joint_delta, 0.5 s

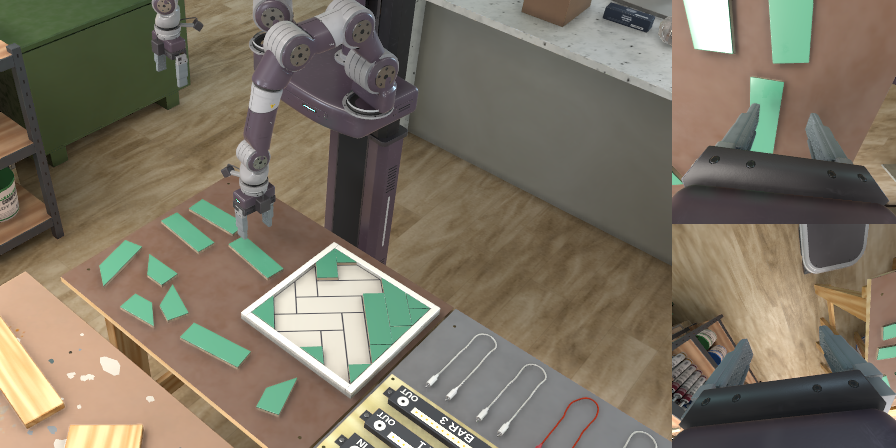R joints 39 15 21 126 0 18 -39, 281 -369 215, 0 -1 -100, 0 100 -1, 94. L joints -7 30 53 84 -3 13 98, 395 150 63, 0 1 -100, -100 3 0, 66. Torso joints 819. Base. Camera 1296 1315 1382, -54 -52 -66, -73 68 6

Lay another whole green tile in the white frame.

R500500500500502500498500 L326587446408530561750500 B500500500
